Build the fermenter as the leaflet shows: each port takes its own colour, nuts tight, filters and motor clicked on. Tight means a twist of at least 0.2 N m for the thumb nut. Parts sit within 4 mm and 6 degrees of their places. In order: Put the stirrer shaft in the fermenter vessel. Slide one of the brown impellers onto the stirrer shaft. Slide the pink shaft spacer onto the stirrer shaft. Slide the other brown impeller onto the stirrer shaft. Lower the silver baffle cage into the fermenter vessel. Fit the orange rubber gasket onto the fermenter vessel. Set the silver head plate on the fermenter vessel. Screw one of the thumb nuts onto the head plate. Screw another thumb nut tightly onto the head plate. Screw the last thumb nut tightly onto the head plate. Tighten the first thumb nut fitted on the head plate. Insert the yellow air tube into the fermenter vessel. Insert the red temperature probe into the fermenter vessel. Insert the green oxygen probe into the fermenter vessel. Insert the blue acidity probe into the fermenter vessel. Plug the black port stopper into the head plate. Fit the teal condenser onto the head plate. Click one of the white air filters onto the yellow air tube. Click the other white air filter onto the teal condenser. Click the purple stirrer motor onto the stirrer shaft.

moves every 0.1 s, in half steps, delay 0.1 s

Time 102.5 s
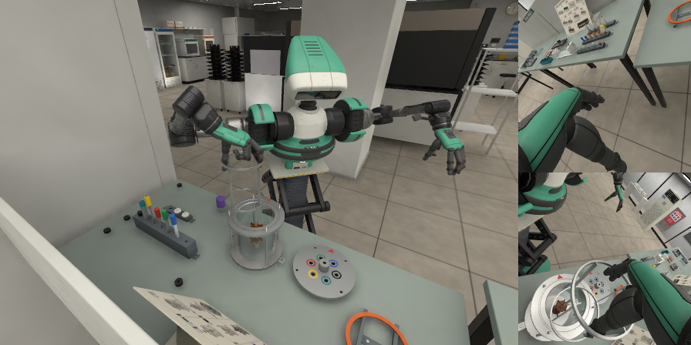C531 R489583403507600501599493515089t513499626i524604625m506602626r490540566l478539560e428580458 L674611451500600500478500597096t515512623i521394624m504394625r487393622l472396602e662592552

R541506509500488498500t503472489
R527504506500494498500t504472489
R518502504500496498500
Rt503474490m499531488
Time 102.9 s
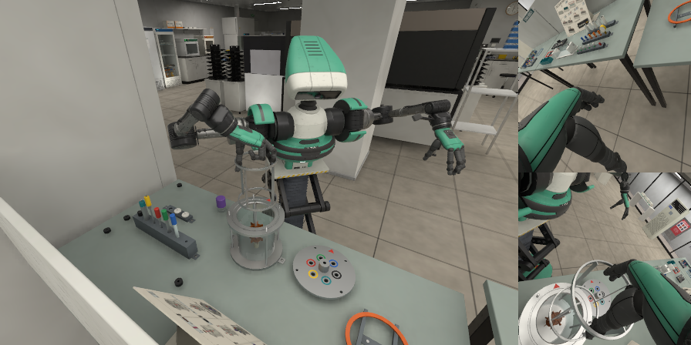C531 R497584405508600502597492522091t514497625i524604625m506602626r490540566l478539560e430580454 L674611451500600500478500597096t515512623i521394624m504394625r487393622l472396602e662592552

Rt503475491
R500498500t503475491
Rt503475490
hold
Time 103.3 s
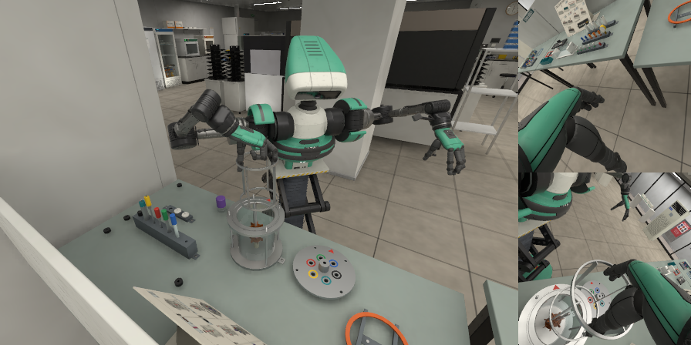C531 R498584405509600502597491523088t514500626i524604625m506602626r490540566l478539560e430580453 L674611451500600500478500597096t515512623i521394624m504394625r487393622l472396602e662592552

Rt502474490
R498504502502500502500t503476491
R496512503502502502500t503477492m498529488
R493522505502502502500t503478492
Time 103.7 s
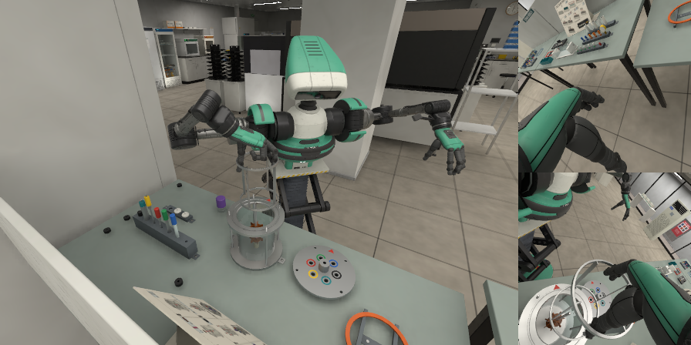C531 R498585405508600503597492523090t514498626i524604625m506603626r490540566l478539560e430580453 L674611451500600500478500597096t515512623i521394624m504394625r487393622l472396602e662592552

R491530505
R493538505502502502500t502477492
R494542503t503477492
R496542501502500502500t502477492
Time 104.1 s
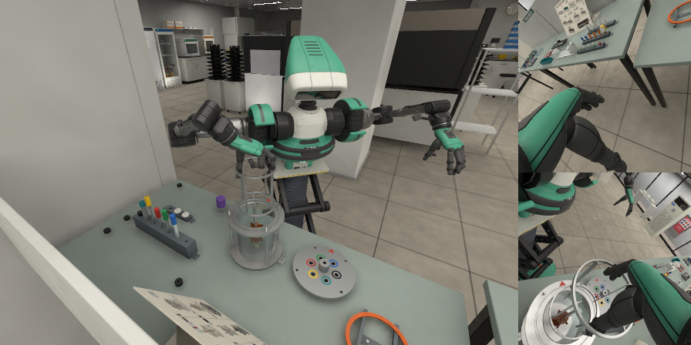C531 R496592406506600503598493521088t515501626i524604625m506603626r490540566l478539560e428580457 L674611451500600500478500597096t515512623i521394624m504394625r487393622l472396602e662592552

R498540502t501477492
R500534500t499478492
R500526500t502477493
R500520500t498477493
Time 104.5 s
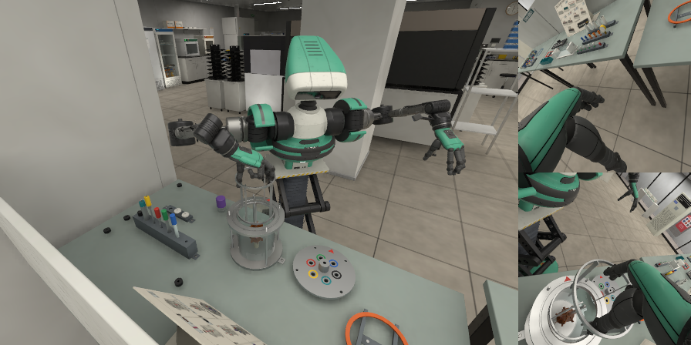C531 R496601406505600504598494521086t513503626i524604625m506604626r490540566l478539560e427581461 L674611451500600500478500597096t515512623i521394624m504394625r487393622l472396602e662592552

R500514502t503475493
R502510500t504474492
R502504500t504473492m499528489
R500502500
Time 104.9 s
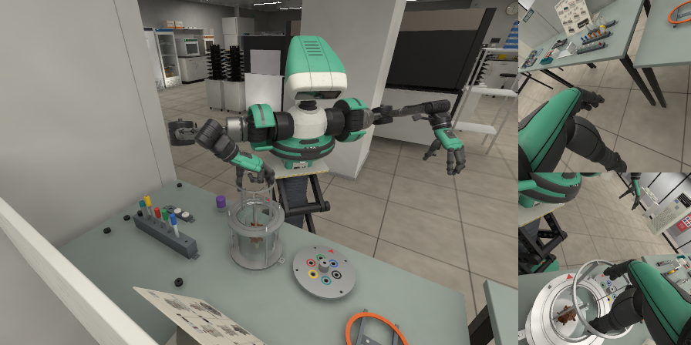C531 R496604406505600504598494521084t514505626i524604625m506604625r490540566l478539560e427581462 L674611451500600500478500597096t515512623i521394624m504394625r487393622l472396602e662592552

Rt502472492
Rt499472491
hold
R502504500t500471491m499529489
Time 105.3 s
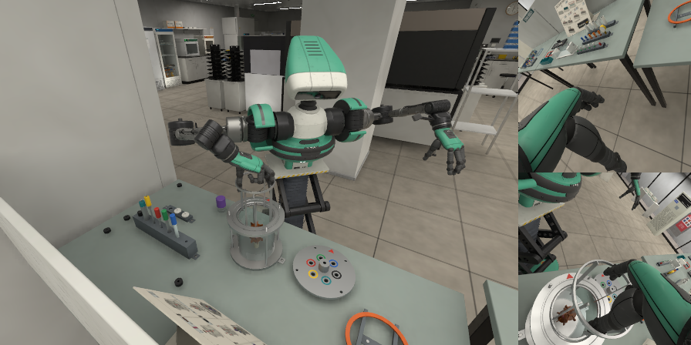C531 R495604406505600504598494521084t513505626i524604625m506604625r490540566l478539560e427581462 L674611451500600500478500597096t515512623i521394624m504394625r487393622l472396602e662592552

R500522500t504471491
R500542502t504471491m500529489
R500558502
R500566500t501471491
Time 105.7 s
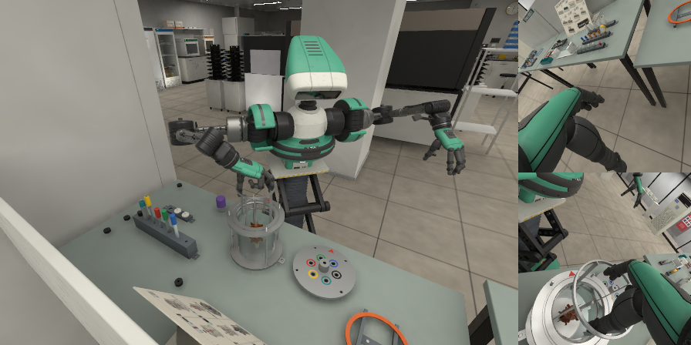C531 R496610406505600504598494521084t514504626i524604625m506603626r490540566l478539560e426581463 L674611451500600500478500597096t515512623i521394624m504394625r487393622l472396602e662592552

R500568500t502471491
R500568502t497472491
R500568502t502471491
R500564502
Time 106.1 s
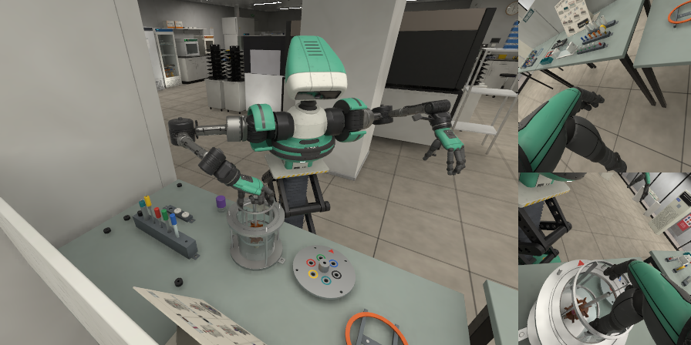C531 R496625407506600504598494521085t513504626i524604625m507603626r490540566l478539560e426581466 L674611451500600500478500597096t515512623i521394624m504394625r487393622l472396602e662592552

R500552500m498530489
R500540500
R502532500
R500524500t501470490
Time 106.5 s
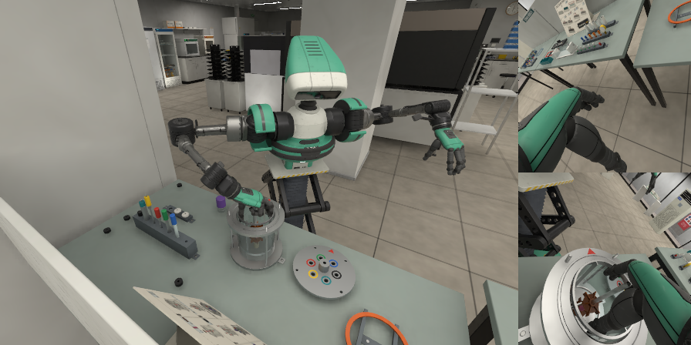C531 R496636407506600504598493521085t513504626i524604625m506603626r490540566l478539560e426581466 L674611451500600500478500597096t515512623i521394624m504394625r487393622l472396602e662592552

Rm499530488
R500502502t501470490
Rt501471490
Rt504471490
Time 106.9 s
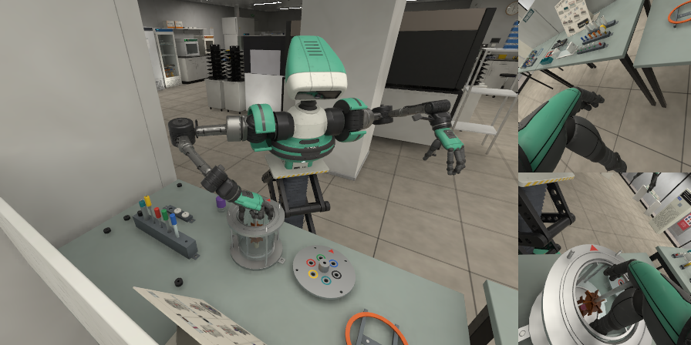C531 R496638407506600504598493521085t512503626i524604625m506603626r490540566l478539560e426581465 L674611451500600500478500597096t515512623i521394624m504394625r487393622l472396602e662592552

hold
Rt499472491m500530488 Lr500504501
Rt503472491 Li501500500m501500500r500524499l501512505
Rt498473491 Li502500500m502500500r501558481l505543504
Rt505473491 Li502500500r502559455l507563480
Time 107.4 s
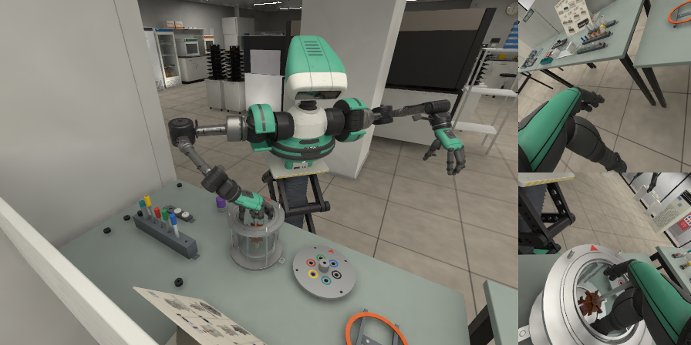C531 R496638407506600504598493521086t511503626i524604625m506603626r490540566l478539560e426581465 L674611451500600500478500597096t515512623i521394624m504394625r487401623l472398604e662592552

Lr502537451l505550456
Lr501511468l503522458
Rm500529488 Lr501501489l501502478
Ll500498493
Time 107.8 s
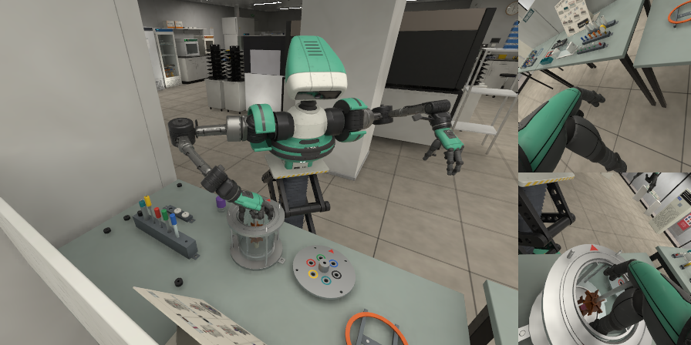C531 R496638407506600504598493521086t513503626i524604625m506603626r490540566l478539560e426581465 L674611451500600500478500597096t515512623i523394624m506394625r489460573l478463568e662592552

Rt498474492 Lr501500498l500499496
Rt502489497i500496500m500510496 Lr500500498l500499497
Rt502498498i500491500m500496499 Lr500499496
Rt503501498i500488500m500490499
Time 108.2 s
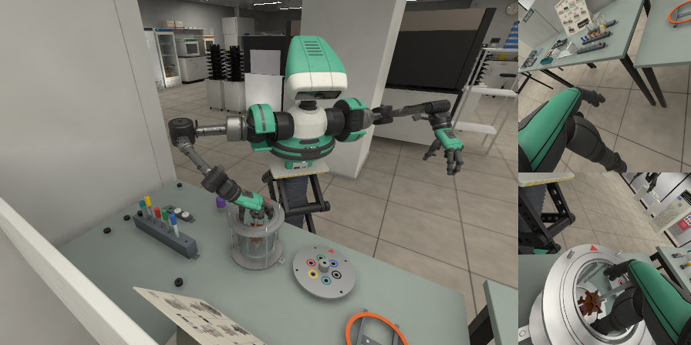C531 R496638407506600504598493521084t512503626i524603625m506602626r490540566l478539560e426581465 L674611451500600500478500597096t515512623i523394624m506394625r490460569l479461560e662592552

Rt502496499i500489500m500489500 Lr500500498
R500492502t501500499i500494500m500495500
R500468500i500496500m500495500
R500438500t500511500i500496500m500497500r500500499l500500499
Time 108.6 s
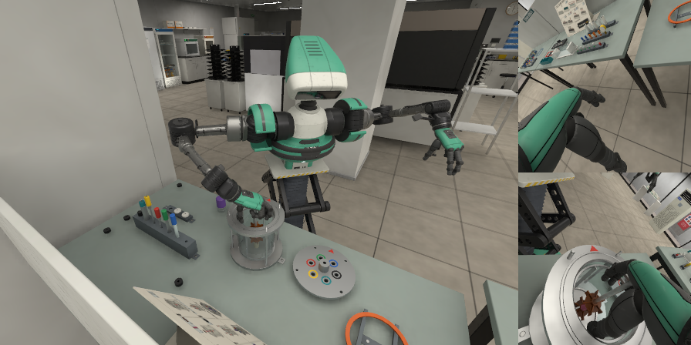C531 R496638407506600504598493521071t515503625i524589625m506590625r490540566l478539560e426581465 L674611451500600500478500597096t515512623i523394624m506394625r490460566l479461560e662592552

R500410500t500501500i500499500m500498500
R500396502500506500500r500501500
R496404501502520502500r500500501
R490422499502538502500e494496527
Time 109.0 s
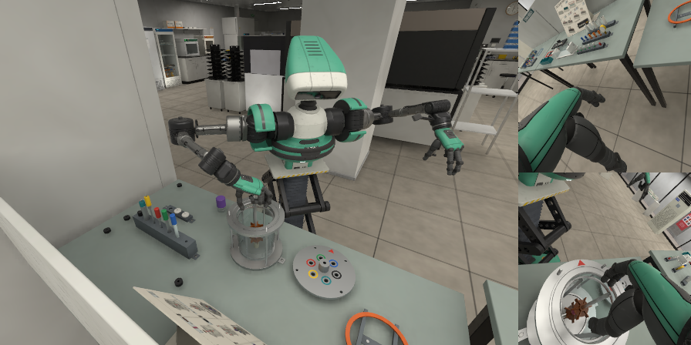C531 R496621407506600504598494520064t515508624i524587625m506587625r490540565l478539559e426580466 L674611451500600500478500597096t515512623i523394624m506394625r490460566l479461560e662592552

R478448497502558502500e493494552
R464470495501570504500
R452484494501574504500
R444488493502574502500
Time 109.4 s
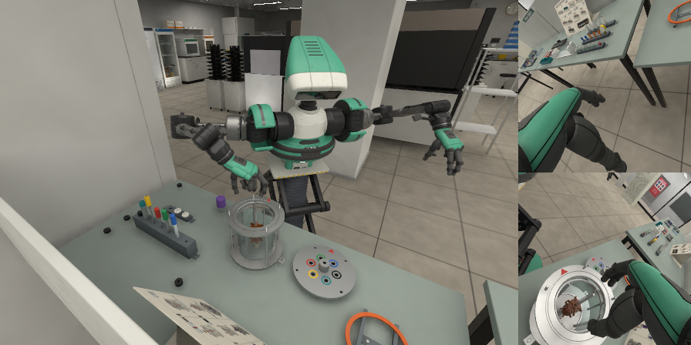C531 R491609406504600503598497481066t515506624i524587625m506588625r490540566l478539559e424578477 L674611451500600500478500597096t515512623i523394624m506394625r490460566l479461560e662592552

R439494492500572502500
R435500489499572504500
R431504489499574504500
R431506489499572504500e514480558
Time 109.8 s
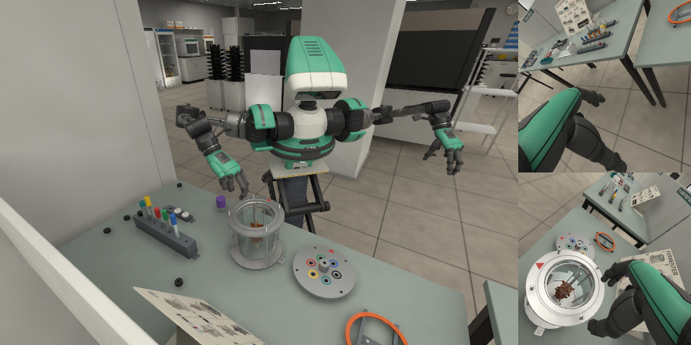C531 R479608404503600502574499433066t515506624i524587625m506587625r490540566l478539559e425573493 L674611451500600500478500597096t515512623i523394624m506394625r490460566l479461560e662592552

R435508491499564504500e514480546
R441510490498554502500
R453510492498542502500
R466508496500528502500
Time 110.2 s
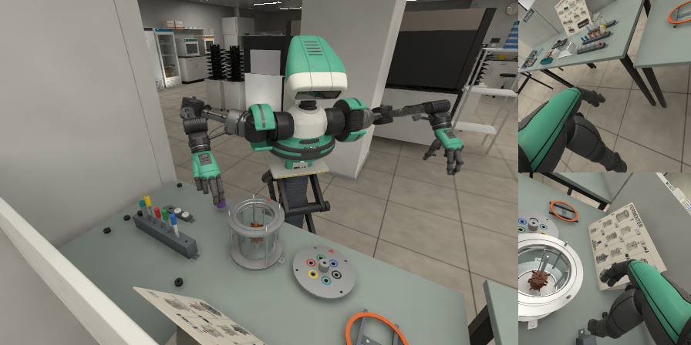C531 R465610402501600500535500406066t515506624i524587625m506587625r490540566l478539559e429569503 L674611451500600500478500597096t515512623i523394624m506394625r490460566l479461560e662592552

R482504498500514502500
hold
hold
hold
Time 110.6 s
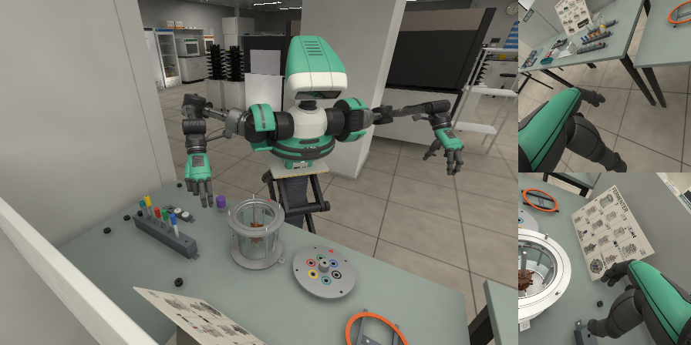C531 R460611401500600500522500402066t515506624i524587625m506587625r490540566l478539559e430567505 L674611451500600500478500597096t515512623i523394624m506394625r490460566l479461560e662592552

R500500500 B500501496
B500502486
B500504474
B500505462
B501507451
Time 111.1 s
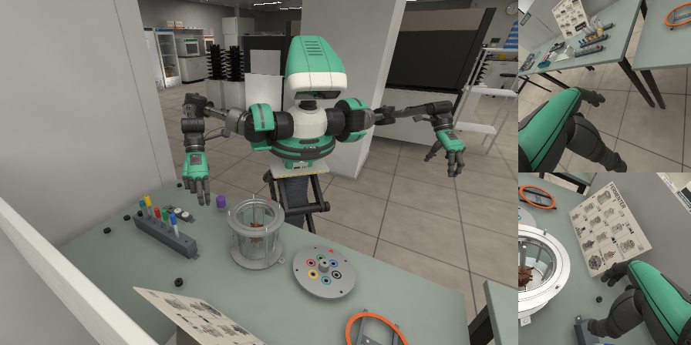C531 R456611405500600500518500402066t515506624i524587625m506587625r490540566l478539559e430567510 L672611446500600500482500598096t515512623i523394624m506394625r490460566l479461560e664592548

B501508441
B501510433
B501510426
B501511422
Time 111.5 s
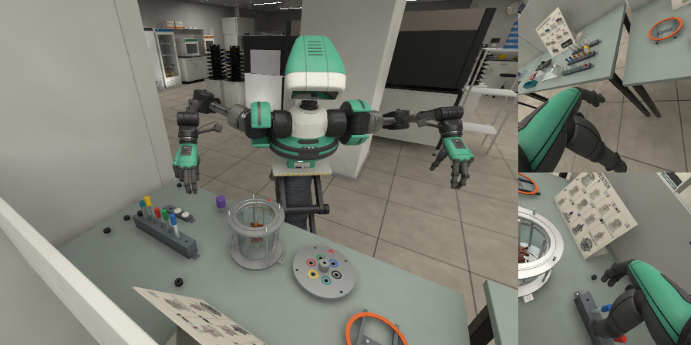C531 R444611422500600500502500400066t515506624i524587625m506587625r490540566l478539559e436567530 L664611426500600500498500600096t515512623i523394624m506394625r490460566l479461560e673592528

B501511421
B501511422
B501511425
B500510430
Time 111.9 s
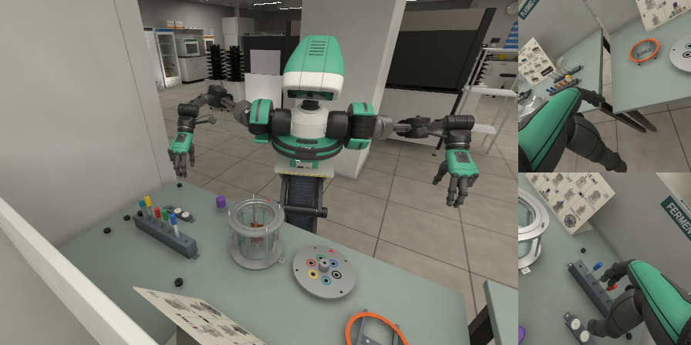C531 R431611448500600500479500402066t515506624i524587625m506587625r490540566l478539559e448567556 L647611402500600500521500598096t515512623i523394624m506394625r490460566l479461560e679592499

B500509437
B501507446
B501506456
B500505468
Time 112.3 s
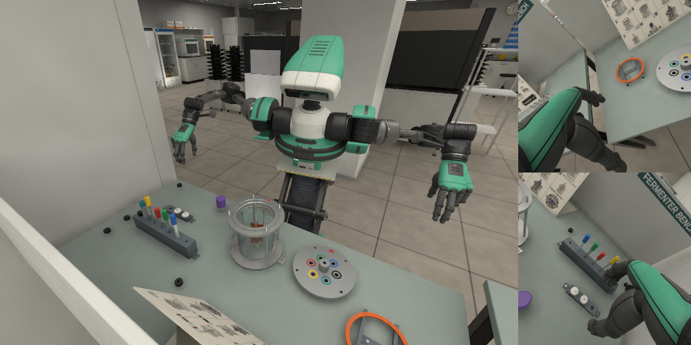C531 R426611472500600500461500408066t515506624i524587625m506587625r490540566l478539559e463567574 L629611386500600500539500592096t515512623i523394624m506394625r490460566l479461560e679592476

B500503481
hold
hold
hold
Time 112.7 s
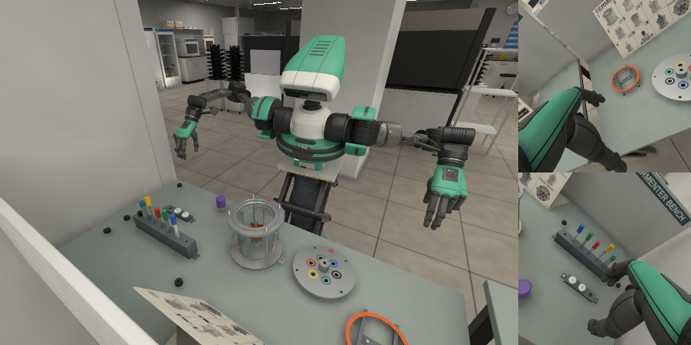C531 R426611480500600500455500411066t515506624i524587625m506587625r490540566l478539559e469567579 L622611381500600500545500589096t515512623i523394624m506394625r490460566l479461560e677592467

hold
hold
L488510484t500496501i501507501m500504500
L472520464t500495501i501508501m500505500
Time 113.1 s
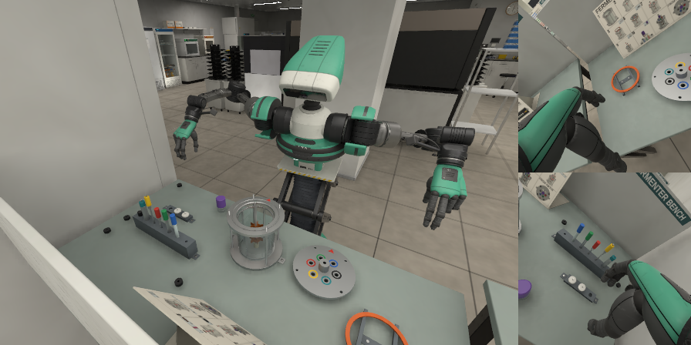C531 R425611480500600500455500411066t515506624i524587625m506587625r490540566l478539559e469567579 L622611381500600500545500589096t515512623i523394624m506394625r490460566l479461560e678592468

L457532446500498498500i500507501m500505500
L446538432498496498500t500494500i500503500m500505500
L438544423498496498500m500505500
L434546419499494496500t500493501i500503500m500503500r500500499
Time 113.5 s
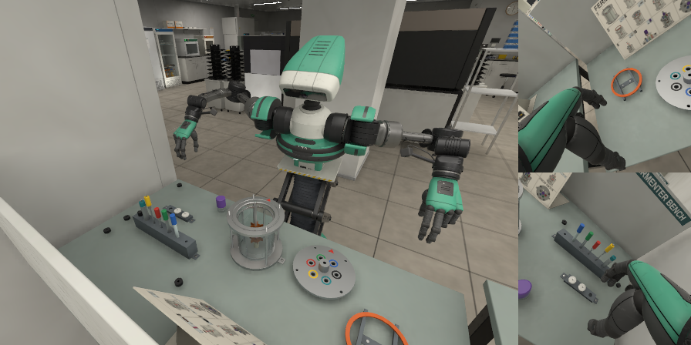C531 R425611480500600500455500411066t515506624i524587625m506587625r490540566l478539559e469567579 L614617371501600500544499590090t515506624i524403626m506400625r490460566l479461560e677588456

L432546416497492496500t500499500i500499500m500502500r499500500
L431546414495492495500i500499500
L430548416495492493500
L432552418495490493500
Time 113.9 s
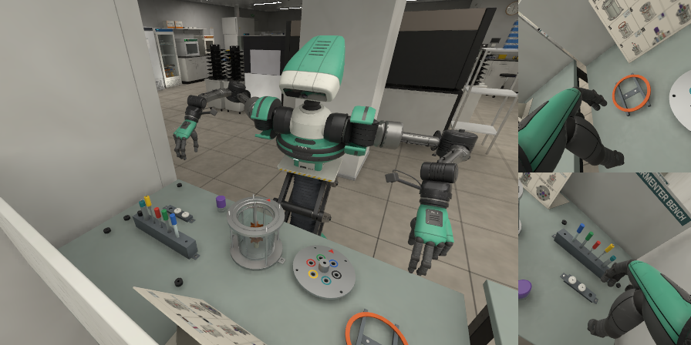C531 R425611480500600500455500411066t515506624i524587625m506587625r490540566l478539559e469567579 L601627353504600500540498592083t515502624i524403625m506403625r490460566l479461560e669583434

L434556419495490495500r501500500e433496414
L436560421495490495500
L441558426495492495500
L446560434495494495500
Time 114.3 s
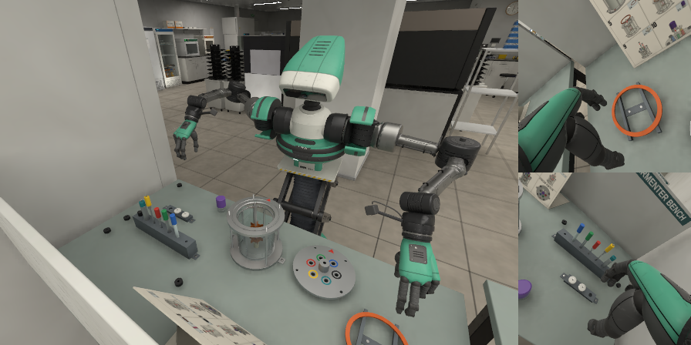C531 R425611480500600500455500411066t515506624i524587625m506587625r490540566l478539559e469567579 L587639336509600499533498594084t515503624i524403625m506403625r490460566l478461560e655583415

L458552448496494497500
L469544462496496497500
L483536478496498499500
L495530491
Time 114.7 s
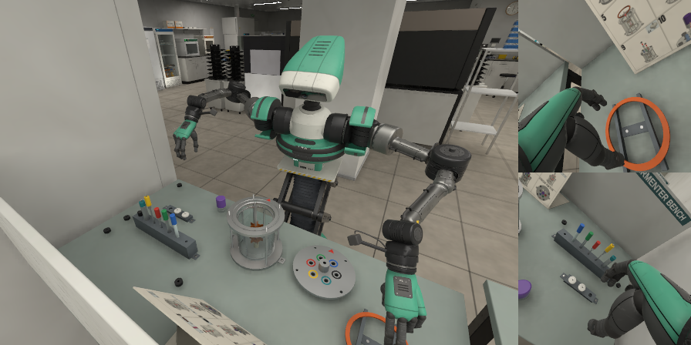C531 R425611480500600500455500411066t515506624i524587625m506587625r490540566l478539559e469567579 L578650325512599498530499595084t515503624i524403625m506403625r490460566l479461560e641586406

L500516498
hold
hold
hold
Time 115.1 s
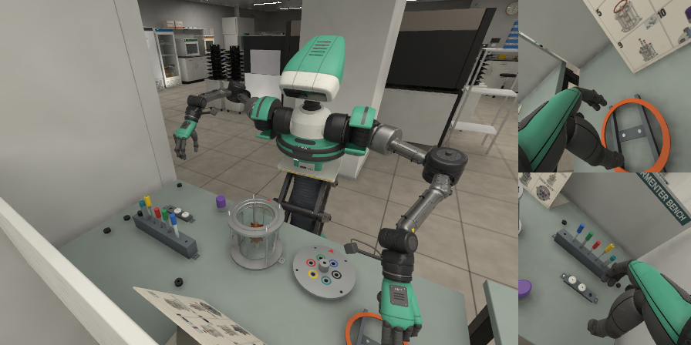C531 R425611480500600500455500411066t515506624i524587625m506587625r490540566l478539559e469567579 L577654323511599496529500596084t515503624i524403625m506403625r490460566l479461560e640587405

hold
L500514502
L497530504
L495544507e492506497
L495548507
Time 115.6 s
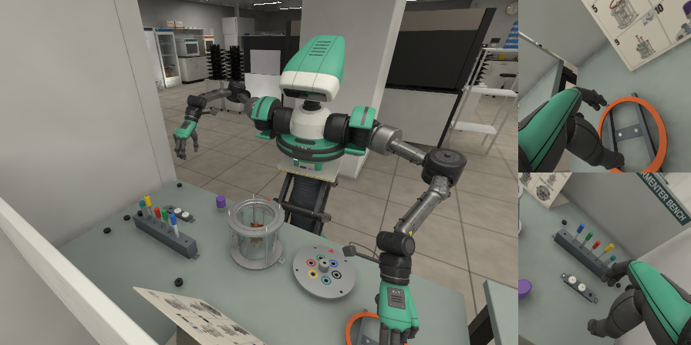C531 R425611480500600500455500411066t515506624i524587625m506587625r490540566l478539559e469567579 L576659324511599497529500596084t515503624i524403625m506403625r490460566l479461560e639588405

L495548505
L497546504
L500536502
L500528500
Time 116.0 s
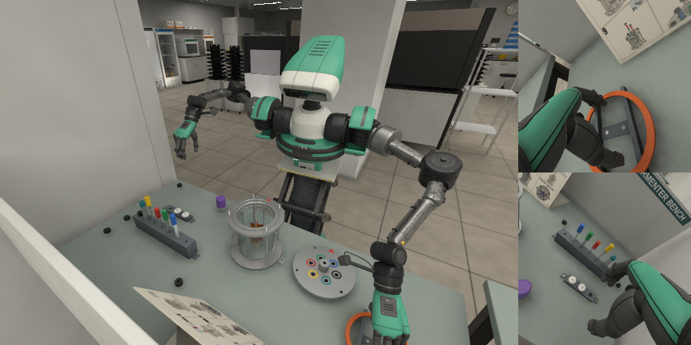C531 R425611480500600500455500411066t515506624i524587625m506587625r490540566l478539559e469567579 L576668325511599497530500596084t515503624i524403625m506403625r490460566l479461560e637591404

L500516500
hold
hold
hold
Lt498510498i497496499m498489499
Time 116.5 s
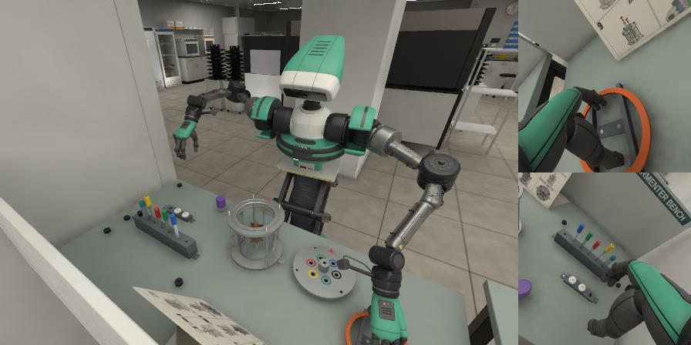C531 R425611480500600500455500411066t515506624i524587625m506587625r490540566l478539559e469567579 L576671325511599496530500596084t515503624i524403625m506403625r490460566l479461560e636592403

Lt497516496
Lt497516496i498497500m499490500
Lt498515494i500498500m500494500
Lt498517492i500498500m500493500
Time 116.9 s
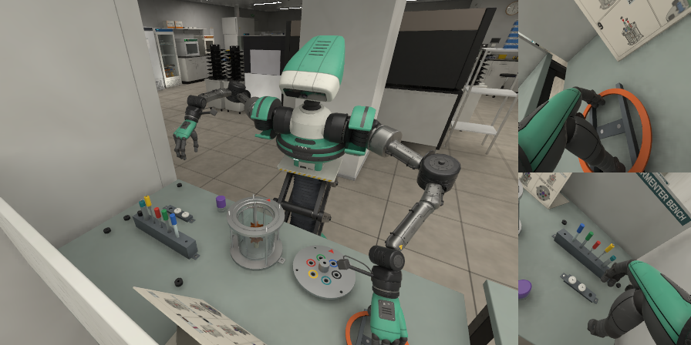C531 R425611480500600500455500411066t515506624i524587625m506587625r490540566l478539559e469567579 L576671325511599496530500596096t512514622i521399625m504395625r490460566l479461560e636592403

Lt498519489i500496499m499488497
Lm499485496
Li500496499m499485497
Lt500517490
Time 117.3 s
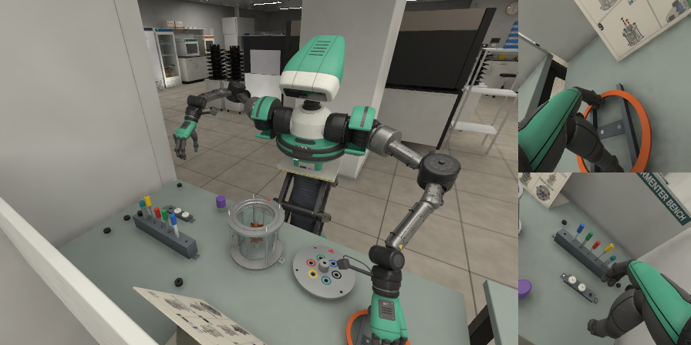C531 R425611480500600500455500411066t515506624i524587625m506587625r490540566l478539559e469567579 L576671325511599496530501596096t509517621i521398625m504397626r490460566l479461560e636592403

Lt501516491
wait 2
L500486500
L497468504
L486454514
L472448529
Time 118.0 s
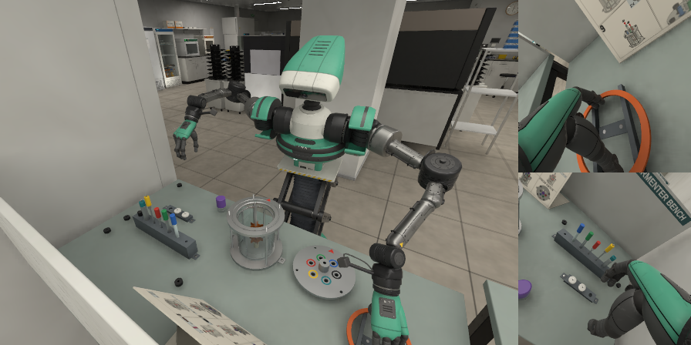C531 R425611480500600500455500411066t515506624i524587625m506587625r490540566l478539559e469567579 L576668325511599496529500596096t509516621i521397625m504397627r490460566l479461560e637591404

L458438543
L445428553e498472498
L437420562e489468492
L433418568
